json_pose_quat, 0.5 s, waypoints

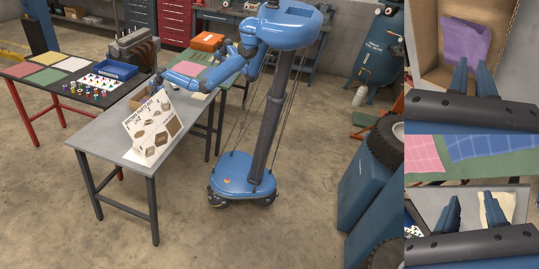R 460 -349 162, 42 0 -91, -91 1 -42, 41. L 703 228 98, 36 -1 -93, -93 0 -36, 18. Base. Camera -237 1626 1093, 28 -73 -62, -91 -40 6
{"right": {"position": [0.460, -0.349, 0.162], "rotation": [0.152, -0.688, 0.692, -0.153], "gripper": 0.041}, "left": {"position": [0.703, 0.228, 0.098], "rotation": [0.129, -0.694, 0.695, -0.133], "gripper": 0.018}, "base": [0.000, 0.000, 0.000]}

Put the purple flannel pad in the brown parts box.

{"left": {"position": [0.703, 0.228, 0.100], "rotation": [0.128, -0.695, 0.696, -0.132], "gripper": 0.022}}
